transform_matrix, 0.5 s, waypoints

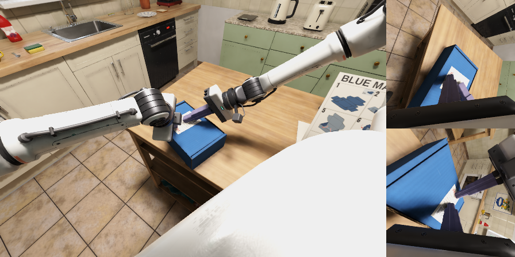R 493 -259 944, 53 62 -57, 37 44 82, 0. L 491 -202 946, 44 -37 -82, 62 -53 57, 0. Base. Head -34 49. Camera 134 -44 1362, 55 -37 -75, -56 -83 0
right matrix: -0.763 0.369 0.531 0.493 0.647 0.440 0.623 -0.259 -0.004 0.819 -0.574 0.944; gripper: 0.000
left matrix: 0.645 0.625 0.440 0.491 0.764 -0.530 -0.368 -0.202 0.003 0.573 -0.819 0.946; gripper: 0.000
base: 0.000 0.000 0.000
head: -0.598 0.850

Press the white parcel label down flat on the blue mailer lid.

right matrix: -0.763 0.368 0.532 0.495 0.647 0.439 0.623 -0.274 -0.004 0.819 -0.573 0.940
left matrix: 0.644 0.626 0.439 0.493 0.765 -0.525 -0.373 -0.217 -0.003 0.576 -0.818 0.942
